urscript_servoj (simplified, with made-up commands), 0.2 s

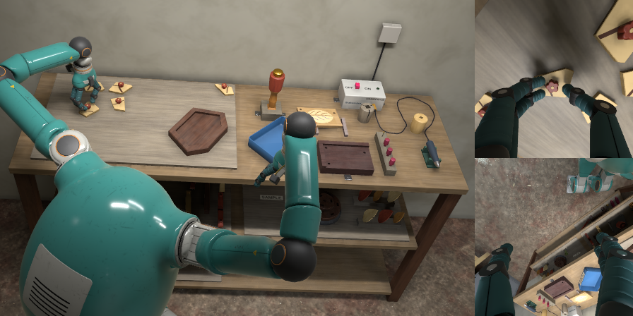R joints 68 138 0 113 -34 106 125, 290 -331 1113, 0 0 -100, 0 100 0, 126, tips 0 -75 146, 12 74 147, -12 74 147. L joints 138 117 -112 102 -79 84 6, 420 522 848, 0 0 -100, 100 -8 0, 26, tips 0 22 145, 12 -21 146, -12 -21 146. Torso joints 335. Base. Camera -587 -667 2190, 61 33 -72, 57 -82 9
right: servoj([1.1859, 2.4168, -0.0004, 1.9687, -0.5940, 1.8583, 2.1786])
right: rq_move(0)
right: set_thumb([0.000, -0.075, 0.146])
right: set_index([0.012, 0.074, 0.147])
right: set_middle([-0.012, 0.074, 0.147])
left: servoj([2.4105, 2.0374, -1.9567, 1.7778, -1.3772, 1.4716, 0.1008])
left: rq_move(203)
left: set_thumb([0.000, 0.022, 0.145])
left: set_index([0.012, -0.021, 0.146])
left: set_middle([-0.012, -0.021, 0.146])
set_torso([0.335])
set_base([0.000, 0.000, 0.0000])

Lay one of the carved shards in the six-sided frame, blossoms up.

left: servoj([2.4021, 2.0355, -1.9627, 1.7795, -1.3782, 1.4571, 0.1002])
left: rq_move(218)
left: set_thumb([0.000, 0.017, 0.145])
left: set_index([0.012, -0.017, 0.146])
left: set_middle([-0.012, -0.017, 0.146])
set_base([0.000, 0.000, 0.0001])
